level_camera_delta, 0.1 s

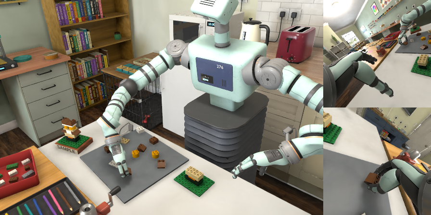R -172 689 761, 16 99 3, 18 0 -98, 27, tips 13 19 104, 18 58 105, 3 59 105. L 232 539 568, -35 91 20, 92 30 26, 81, tips 13 10 103, 18 -89 104, 3 -90 105. Base. Camera 739, -2 48 88, 100 5 0

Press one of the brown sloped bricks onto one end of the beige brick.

R540483495499516500486t501511497i500492498m500496499 L500500500t500500500i500500500m500500500 B500500500
